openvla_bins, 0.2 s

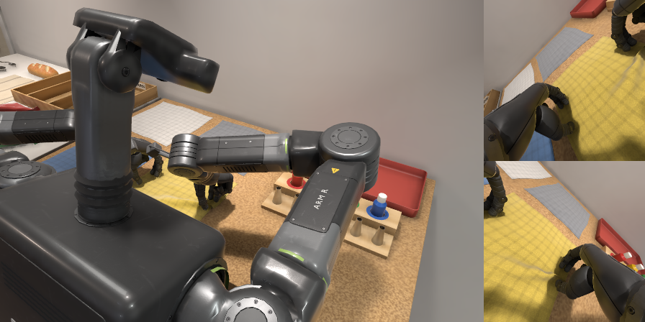R -83 101 850, -4 84 54, 45 -47 76, 24, tips 15 29 124, 24 68 125, 6 67 125, -10 40 66, -21 39 60. L -264 41 930, -4 83 55, -62 41 -67, 36, tips 15 -22 124, 24 -74 125, 6 -73 125, -10 -40 66, -21 -39 59. Base. Camera 1380, 3 -83 -56

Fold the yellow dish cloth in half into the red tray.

128 128 128 128 128 128 0 129 140 123 127 122 126 128 121 125 128 128 127 128 128 127 128 128 128 128 128 128 4 129 114 124 128 136 127 127 135 126 128 128 127 128 128 126 128 128 128
